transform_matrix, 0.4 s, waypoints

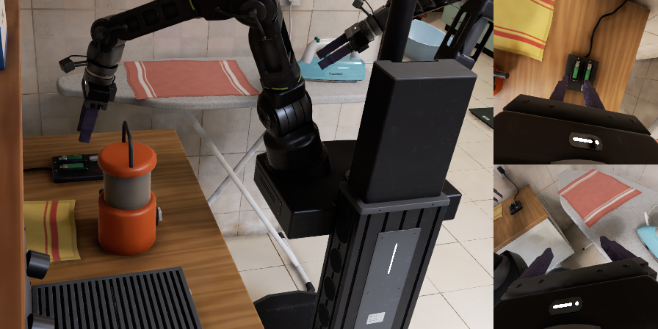R 434 -70 194, 23 72 -66, 92 -37 -9, 110. L 182 653 124, 7 24 -97, 100 0 7, 35. Camera -1152 745 835, 80 -31 -51, -30 -95 10
right matrix: 0.312 0.923 0.226 0.434 0.585 -0.374 0.719 -0.070 0.748 -0.093 -0.657 0.194; gripper: 0.110
left matrix: -0.014 0.997 0.072 0.182 0.971 -0.003 0.240 0.653 0.239 0.073 -0.968 0.124; gripper: 0.035

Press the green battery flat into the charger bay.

right matrix: 0.312 0.923 0.226 0.435 0.585 -0.374 0.720 -0.070 0.749 -0.092 -0.656 0.194
left matrix: -0.013 0.998 0.065 0.182 0.970 -0.003 0.241 0.652 0.241 0.067 -0.968 0.125; gripper: 0.093
